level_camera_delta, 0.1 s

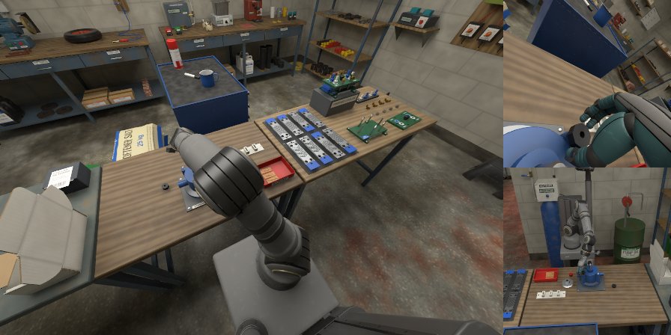R -192 530 484, 0 100 -1, 22 1 98, 38, tips 13 14 104, 20 65 105, 6 65 105. Base. Camera 660, 0 78 63, 100 0 0

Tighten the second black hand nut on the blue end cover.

R499500498501439500501t500499500i500500500m500500500 B500500500
